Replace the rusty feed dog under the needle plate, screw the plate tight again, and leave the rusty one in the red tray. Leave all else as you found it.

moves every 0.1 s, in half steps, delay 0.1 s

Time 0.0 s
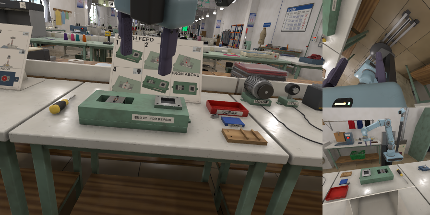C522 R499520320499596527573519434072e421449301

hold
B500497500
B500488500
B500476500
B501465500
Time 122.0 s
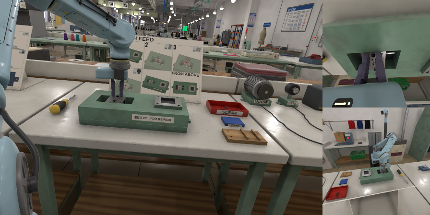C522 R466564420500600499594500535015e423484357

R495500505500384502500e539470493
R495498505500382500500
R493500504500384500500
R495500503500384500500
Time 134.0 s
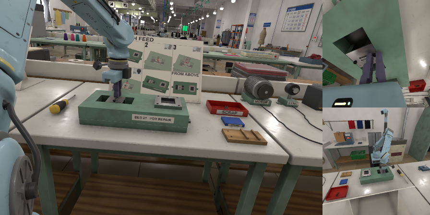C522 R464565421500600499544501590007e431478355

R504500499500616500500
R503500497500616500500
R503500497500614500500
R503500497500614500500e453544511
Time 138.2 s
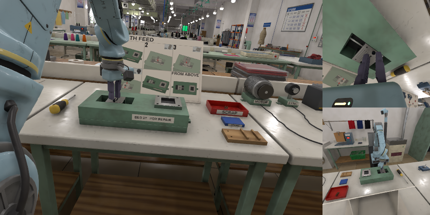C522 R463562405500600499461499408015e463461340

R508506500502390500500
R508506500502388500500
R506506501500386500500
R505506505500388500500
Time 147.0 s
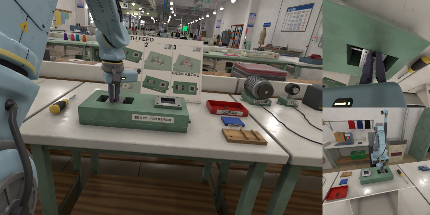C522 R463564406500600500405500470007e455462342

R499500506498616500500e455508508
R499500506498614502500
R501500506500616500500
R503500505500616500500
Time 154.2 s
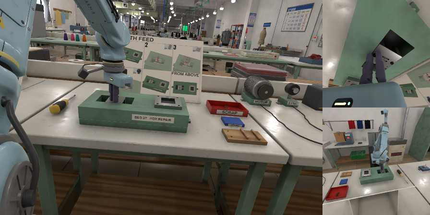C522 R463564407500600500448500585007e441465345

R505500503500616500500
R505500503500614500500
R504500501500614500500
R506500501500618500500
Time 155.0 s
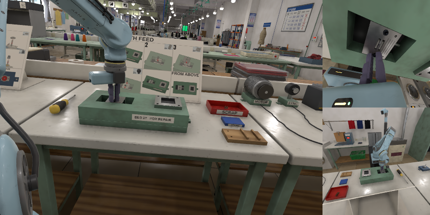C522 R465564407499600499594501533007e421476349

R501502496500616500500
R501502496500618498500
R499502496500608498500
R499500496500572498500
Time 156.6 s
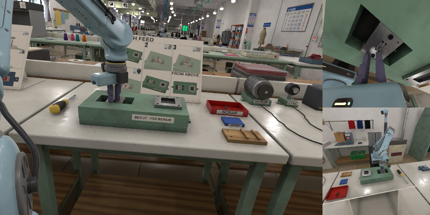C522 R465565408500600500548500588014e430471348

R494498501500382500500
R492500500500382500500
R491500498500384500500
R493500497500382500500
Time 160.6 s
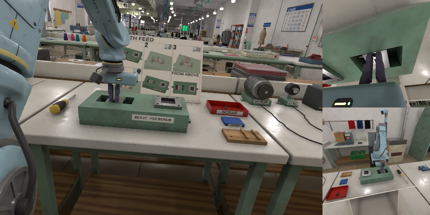C522 R463565407499600500404499529008e449463344

R501500506500616500500
R503500505500616500500e451514509
R503500503500616500500
R505500503500616500500
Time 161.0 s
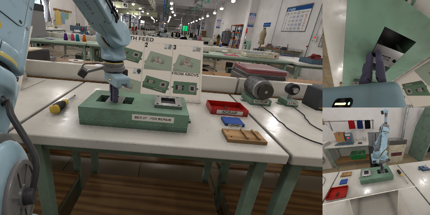C522 R463565407500600500463500593008e439466345

R504500501500614500500
R504500501500614500500
R504500499500616500500
R504500499500616500500
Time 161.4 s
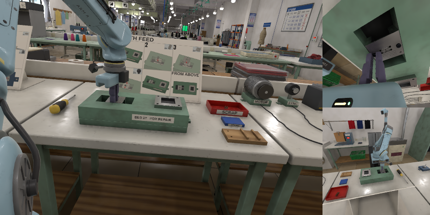C522 R464564407500600500547500588008e429470347

R504502499500616500500
R503502497500618500500
R503502497500616500500
R501502496500616500500
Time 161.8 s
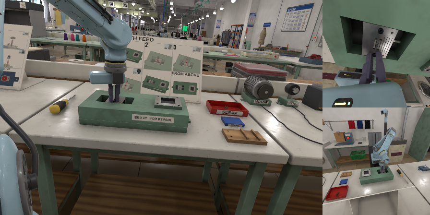C522 R465564407499600499598501519008e419478350

R501502496500616500500e446552514
R499502496500618498500
R500500498500588498500
R500500498500538500500
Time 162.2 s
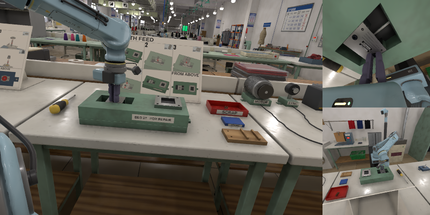C522 R465564406499600499582500442008e409488353

hold
hold
R500502500500498500540
R500500500500500500540
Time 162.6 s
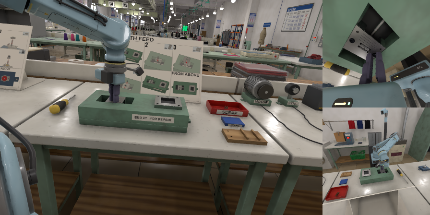C522 R465564406499600500580501440008e409489353

R500500500500500500540
R500500500500500500538
hold
hold
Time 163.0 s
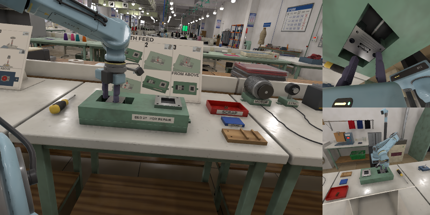C522 R465564406499600500580500440054e409489353

hold
R502502498
R505500497
hold
R502492500500498498500
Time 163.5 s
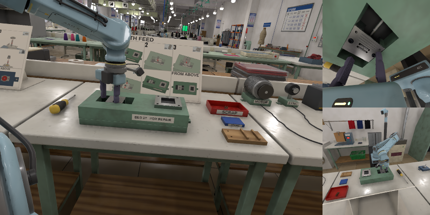C522 R465564406499600500580501440054e409489353

R498476500503496497500
R492462502509494494500
R476460503516488488500
R457466508523480484500
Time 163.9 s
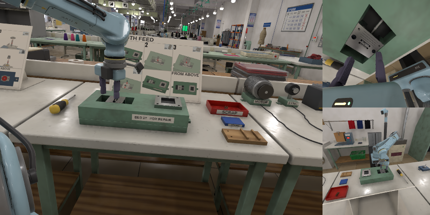C522 R465560406502600503581500442054e408486350

R443476509529476483500
R437486512531476485500
R431494514531476485500
R431498512532474487500
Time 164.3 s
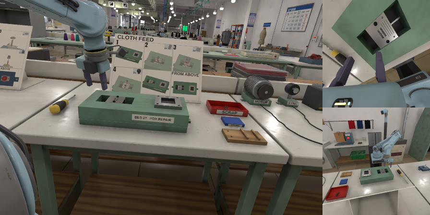C522 R453554408511596524590501456054e395483337

R429500512534474488500
R427502513535476490500
R427504513533476490500e461510447
R433506511533476492500e460522458
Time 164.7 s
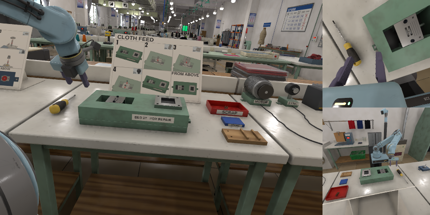C522 R435554411512584553597501477054e383484321

R439514510534476494500e450546468
R447522510532478497500e444568480
R457534510531480499500
R469542507527482500500
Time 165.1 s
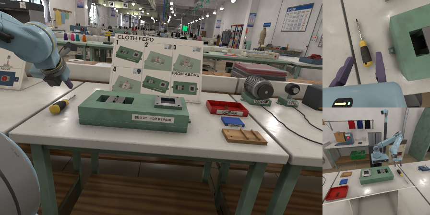C522 R423558413504568573600501494054e371498316

R482540504518486500500
R492532502512490499500
R498520502508496500500
R500510500
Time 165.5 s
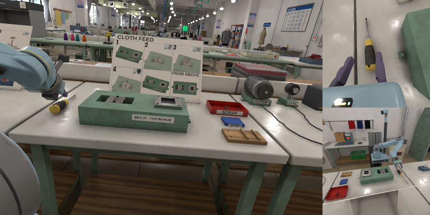C522 R419566414497559581600500503054e366512317

R500504500
R500502500500498500500
hold
hold
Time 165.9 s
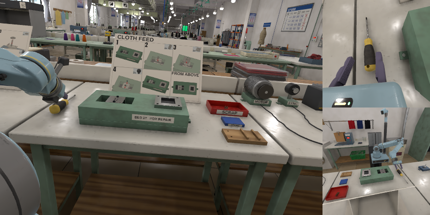C522 R419566414497558582600500504054e366513318

hold
R498514509
R495528515
R495532515
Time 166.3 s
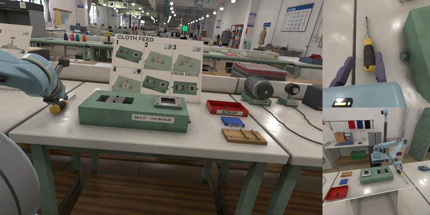C522 R419570416497558582600500504054e366515319

R496528511
R494524508
R495520503
R496514501
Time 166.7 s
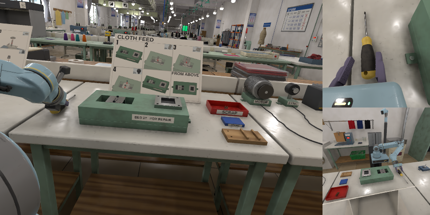C522 R418575417497558582600500504054e365521321

R496514501
R494514499
R494512499
R496508499
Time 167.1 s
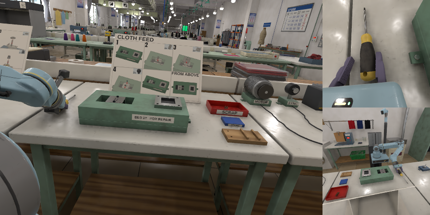C522 R417578417497558582600500504054e364523321

hold
R500500500
hold
R500500500502500500460
R500500500502500500460e495510495
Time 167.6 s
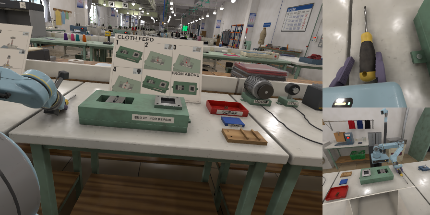C522 R417578417497557582600500504054e364524321

R500500500500500500460e498506498
R502500500500500500460e500502500
R502500500500500500466
R500500500
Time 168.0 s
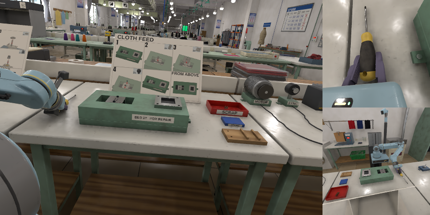C522 R417578417497557582600500504033e364525320

R500496500
R500480500498500500500
R500460500496500499500
R505432497490502500500e523406491
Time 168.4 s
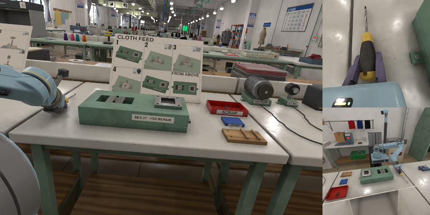C522 R417574417497559581600500504033e365519320

R510412491482502500500e545368490
R519412485475502500500e561354488
R529418481473502500500e571364486
R534426478473500500500
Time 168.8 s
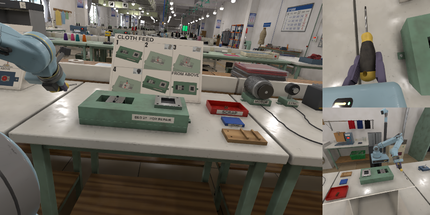C522 R421556414498571570600500503033e377490317

R541434474471500500500
R545444473471502498500e549442497
R553450470467502499500e538464506
R558452466465502500500e544464513
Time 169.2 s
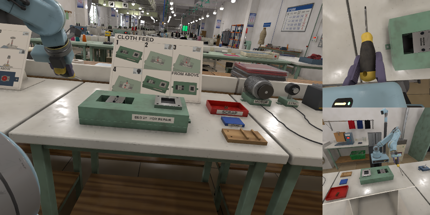C522 R430543408499585552600500502033e389474316

R563458469465502500500e550466519
R561462472463502498500e551472525
R562464474463504498500
R560466476465504500500
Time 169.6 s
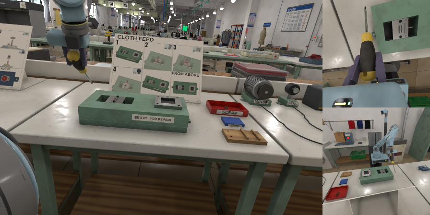C522 R444534402500596527600500500033e401468321

R559470480463502500500
R554484484466502502500
R539510491474502502500
R522528497482500500500
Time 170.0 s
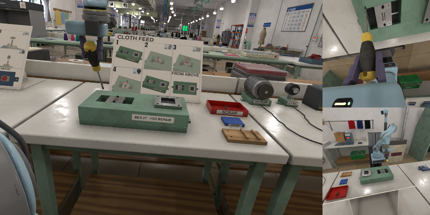C522 R456531398500600504600500499032e410466330

R508536500
R502532500
R500518500
hold
